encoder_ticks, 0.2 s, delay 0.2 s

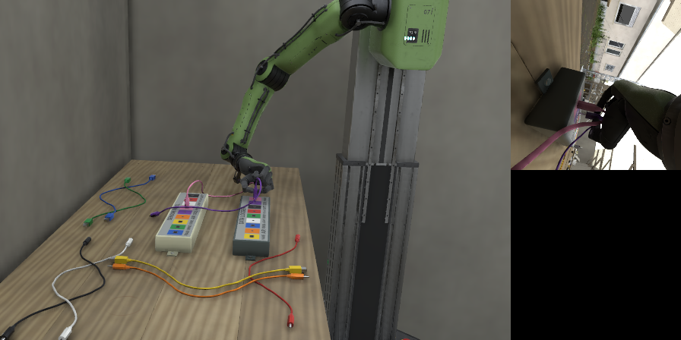R joints -44 39 55 74 -44, 165 -438 79, 91 -22 -34, 28 95 15, 1, tips 17 34 106, 20 56 109, 6 45 63, -10 44 55. Torso joints 906. Base. Camera 1578 -546 543, -96 7 -27, 6 100 4
1547,2488,2676,2892,1553,1,17,34,106,20,56,109,6,45,63,-10,44,55,906,0,0,2048

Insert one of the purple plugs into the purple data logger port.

1559,2477,2659,2893,1551,0,19,45,101,21,46,103,6,45,63,-10,44,55,906,0,0,2048
